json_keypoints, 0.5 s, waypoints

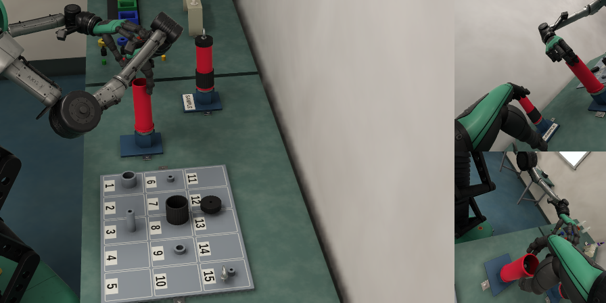R 451 -217 185, -1 -1 -100, -4 100 -1, 54, tips 14 12 124, 24 81 126, 7 81 126, -10 40 65, -21 39 60. L 571 -13 156, 27 -66 -70, -26 65 -71, 96, tips 15 12 123, 21 -106 124, 4 -106 125, -12 -107 122, -28 -104 102. Base. Camera -525 -1660 1184, 54 61 -58, 75 -67 0
{"right": {"points": [451.8, -216.5, 304.8, 452.4, -254.0, 185.0, 449.5, -180.4, 184.6], "thumb": [14.4, 12.2, 124.5], "index": [24.0, 80.9, 125.6], "middle": [6.6, 80.7, 125.7], "ring": [-9.8, 40.1, 65.5], "little": [-21.1, 38.9, 59.5]}, "left": {"points": [538.8, 66.2, 240.3, 555.4, 24.6, 114.8, 585.7, -51.0, 197.4], "thumb": [15.1, 12.0, 123.1], "index": [21.1, -105.7, 124.2], "middle": [4.0, -106.2, 125.3], "ring": [-12.5, -106.9, 121.5], "little": [-28.1, -104.4, 102.2]}, "base": [0.0, 0.0, 0.000]}

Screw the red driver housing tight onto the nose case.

{"right": {"points": [453.0, -217.1, 304.1, 450.6, -249.0, 184.3, 453.4, -186.5, 184.0], "thumb": [15.4, 17.2, 124.5], "index": [24.0, 75.9, 125.6], "middle": [6.6, 74.7, 125.7], "ring": [-9.9, 40.1, 65.7], "little": [-20.8, 38.9, 59.5]}, "left": {"points": [539.4, 66.2, 240.6, 555.6, 24.6, 115.0, 585.2, -51.3, 197.6]}, "base": [0.0, -0.1, 0.000]}
